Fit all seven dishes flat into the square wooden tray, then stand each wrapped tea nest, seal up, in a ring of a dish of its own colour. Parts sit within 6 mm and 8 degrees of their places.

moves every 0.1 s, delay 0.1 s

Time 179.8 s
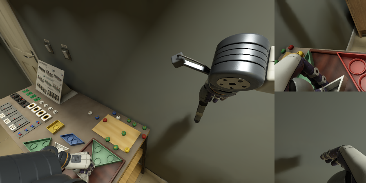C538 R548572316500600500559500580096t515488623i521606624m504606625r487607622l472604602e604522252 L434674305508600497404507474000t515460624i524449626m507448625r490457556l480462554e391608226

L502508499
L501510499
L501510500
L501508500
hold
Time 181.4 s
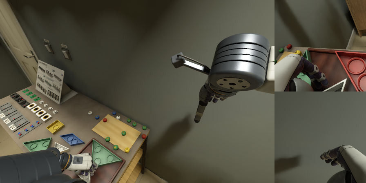C538 R548572316500600500559500580096t515488623i521606624m504606625r487607622l472604602e604522252 L435675305508600497404507474014t515468624i524440626m507439625r490458558l479462556e391609226

L474489530500478501500i500501500r500499504l500500501
L467491538500472502500l500499501
L464493540500470502500r500499503
L463495540500469502500r500500502l500499501
L463497541500469502500e508515513
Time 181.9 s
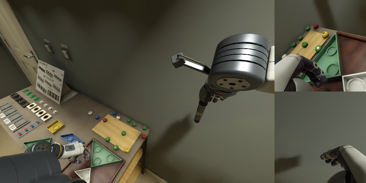C538 R548572316500600500559500580096t515488623i521606624m504606625r487607622l472604602e604522252 L421670319507600500420505440016t515468625i524438625m506438625r490458563l478461558e392611228

L464499541500469502500r500501501l500500501e509517517
L464500541500470502500r500501501e508518520
L463501542500470502500e508518524
L464503542499470502500e510519529
L464505541499469503500r500500501
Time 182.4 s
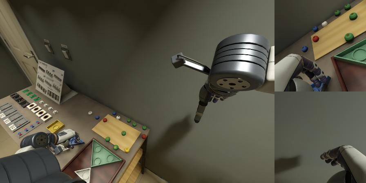C538 R548572316500600500559500580096t515488623i521606624m504606625r487607622l472604602e604522252 L403669340504600502462503408016t515468625i524438625m506438625r490459565l478461559e395619237

L464509541499469503500
L465513540499470502500
L470515535499475502500
L477514527499481502500
L488509515499489501500
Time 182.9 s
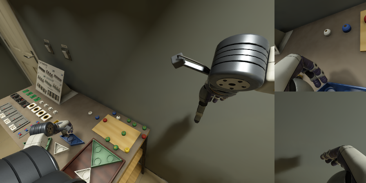C538 R548572316500600500559500580096t515488623i521606624m504606625r487607622l472604602e604522252 L386674360501600501511500401016t515468625i524438625m506438625r490459566l478461560e402628255

hold
L500501500500499501500
hold
hold
L500506500
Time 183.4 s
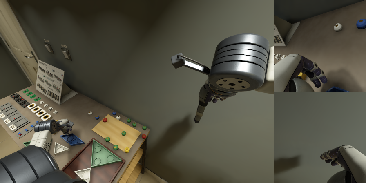C538 R548572316500600500559500580096t515488623i521606624m504606625r487607622l472604602e604522252 L383676364500600500521500402016t515468625i524438625m506438625r490459566l478461560e404629260

L499512500
L500516500
L500515500
L500510500
L500505500
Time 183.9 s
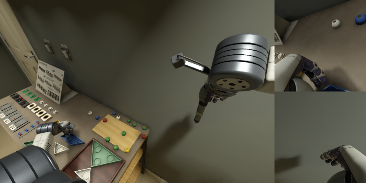C538 R548572316500600500559500580096t515488623i521606624m504606625r487607622l472604602e604522252 L382682364500600500521500402016t515468625i524438625m506438625r490459566l478461560e405630260

hold
hold
hold
Lt500494499i500504500m500505500
hold
Lt500494500i500504500m500505500
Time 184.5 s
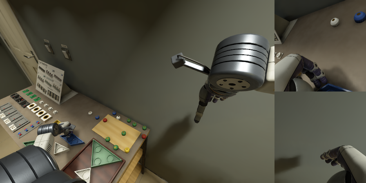C538 R548572316500600500559500580096t515488623i521606624m504606625r487607622l472604602e604522252 L382683364500600500521500402011t515466624i524440625m506440625r490459566l478461560e405630260

Lt500496500i500504500m500505500
Lt500496500i500504500m500505500
Li500505500m500505500
Lt500501500i499505500m500500499
L500500500t501492498i499503499m500504498
